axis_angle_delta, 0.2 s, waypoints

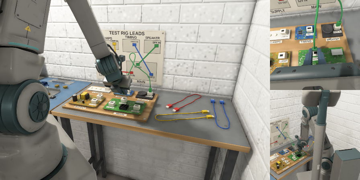R 481 185 875, 54 35 -76, 53 -85 -1, 14. Base. Camera 50 -413 1204, 59 70 -40, 76 -65 -1

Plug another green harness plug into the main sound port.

position: -0.5 -0.3 -0.7; rotation: 0.14 0.79 -0.60 0.1; gripper: 0.0
base: -0.1 0.0 0.0
